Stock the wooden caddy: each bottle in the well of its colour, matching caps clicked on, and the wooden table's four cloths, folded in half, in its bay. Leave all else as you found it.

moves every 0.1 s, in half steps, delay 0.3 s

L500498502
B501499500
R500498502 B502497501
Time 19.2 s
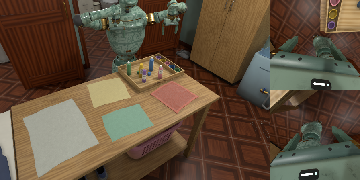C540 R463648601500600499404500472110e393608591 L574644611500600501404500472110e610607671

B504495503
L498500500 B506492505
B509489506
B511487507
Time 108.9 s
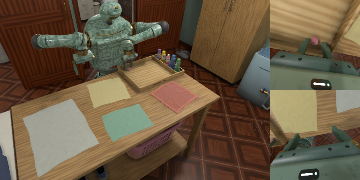C540 R421655485500600500415500447110e352612504 L487690551500600501415500447046e553614573

L500518502
L500510502
hold
hold
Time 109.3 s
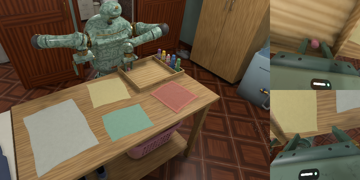C540 R421655485500600500415500447110e352612504 L487695551500600501415500447046e553618572

hold
L500498500498500500460
L500498500498500500460
L500498502500500500460
L500500502500500500490
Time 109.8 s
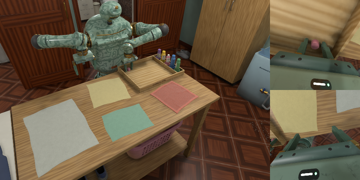C540 R421655485500600500415500447110e352612504 L487696551500600500415500447046e553619572

L500500500500500500490e504506501
L500500500500500500490e504506501
Le504504501
hold
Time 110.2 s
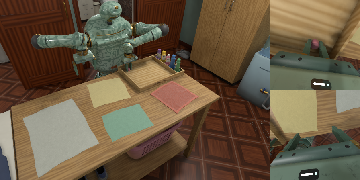C540 R421655485500600500415500447110e352612504 L487696551500600500415500447026e553619572

hold
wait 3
L508480500
L517462498
L526446496
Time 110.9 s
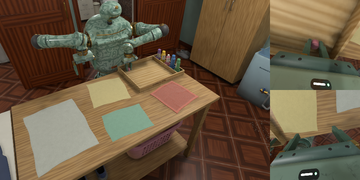C540 R421655485500600500415500447110e352612504 L487696551500600500415500447026e553620572

L532438493
L536438494
L538446497
L540458497
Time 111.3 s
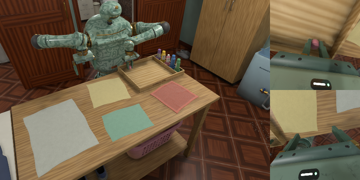C540 R421655485500600500415500447110e352612504 L491689550500600500415500447026e556615576

L543468500
L547472503
L551472504e525506541
L552474504e525506543
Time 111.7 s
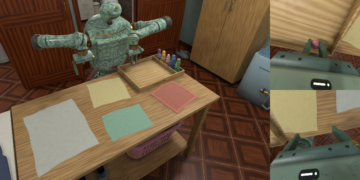C540 R421655485500600500415500447110e352612504 L499678549500600500415500447026e560609585

L556476505
L560476508
L559478510
L563478511
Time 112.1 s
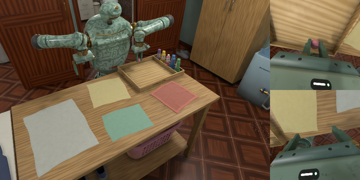C540 R421655485500600500415500447110e352613504 L509672550500600500415500447026e566609595

L565480511
L567482514
L566484516
L566486517
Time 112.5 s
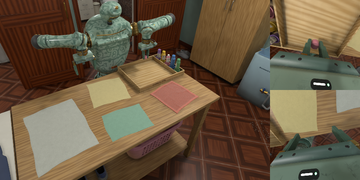C540 R421655485500600500415500447110e352613504 L522667551500600500415499447026e570610606

L567486520
L567488520
L565492521
L562494523
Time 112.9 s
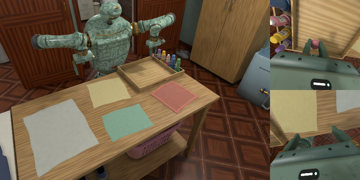C540 R421655485500600500415500447110e352613504 L537664554500600499415499447026e573612617

L562496525
L567504530502500499500
L572512533
L566516532
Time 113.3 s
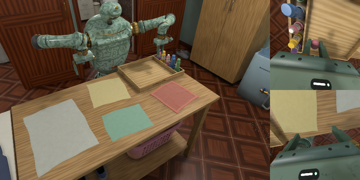C540 R421655485500600500415500447110e352613504 L551662559499600499415499447026e575616627

L555516527
L529508517
L509502506
hold
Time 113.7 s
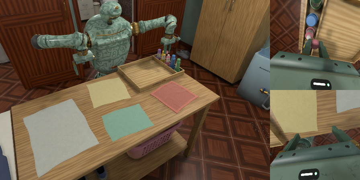C540 R421655485500600500415500447110e352613504 L565664565500600500415500447026e576621636

hold
L500500500
L500502500
L500504500
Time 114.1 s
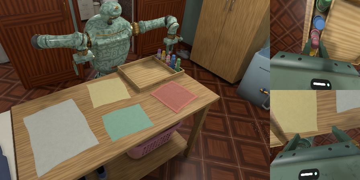C540 R421655485500600500415500447110e352613504 L569666567500600500415500447026e576623638

L500506500
L500508500
L500508500
L500508500
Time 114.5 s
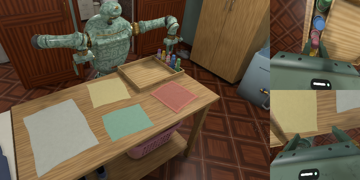C540 R421655485500600500415500447110e352613504 L569667567500600500415500447026e576623638

L500508502
L500508502
L500510502
L500510500
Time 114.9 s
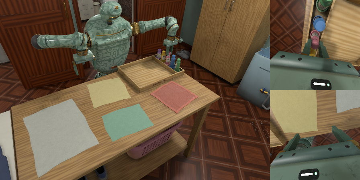C540 R421655485500600500415500447110e352613504 L570669567500600500415500447026e576624638

L500510500
L498510500
L498510501
L500514502
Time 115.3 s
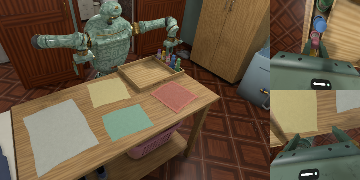C540 R421655485500600500415500447110e352613504 L570671567500600500415500447026e576625638

L500518500
L500520500
hold
L500520502
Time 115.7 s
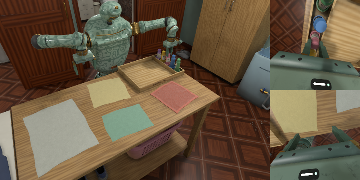C540 R421655485500600500415500447110e352613504 L569671567500600500415500447026e576625638

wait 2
L500514500
L500508500
L500500500
L500492502
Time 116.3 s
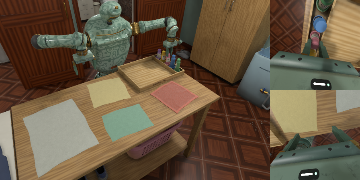C540 R421655485500600500415500447110e352613503 L569671567501600500415500447026e576625638

L500488502
L498484501
hold
L500496500
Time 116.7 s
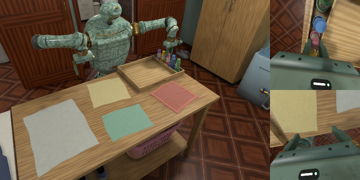C540 R421655485500600500415500447110e352613503 L570671567500600500415500447026e576625638

hold
hold
L500504500
L500508500
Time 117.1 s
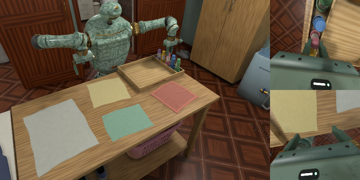C540 R421655485500600500415500447110e352613504 L570669567500600500415500447026e576624638

L500508502
L500506502
hold
hold
hold
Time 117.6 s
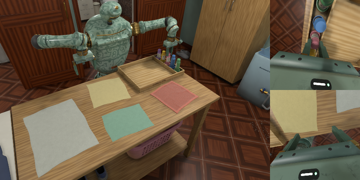C540 R421655485500600500415500447110e352613504 L570671567500600500415500447026e576625638

L498500501500500500520
hold
L500500500
hold
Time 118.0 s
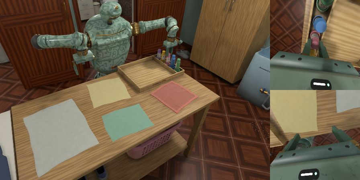C540 R421655485500600500415500447110e352613504 L570671567500600500415500447030e576625638

hold
hold
L500484502
L498470501
L497466503
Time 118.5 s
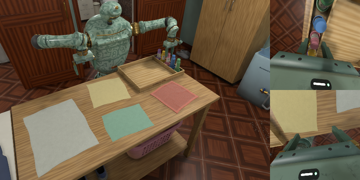C540 R421655485500600500415500447110e352613504 L570671567500600500415500447046e576625638

L497472505
L494482509
L490494516
L484498525
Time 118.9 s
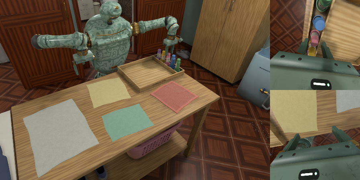C540 R421655485500600500415500447110e352613504 L569667567500600500415500447046e576623638

L480500532
L477500536
L477500536
L481498528
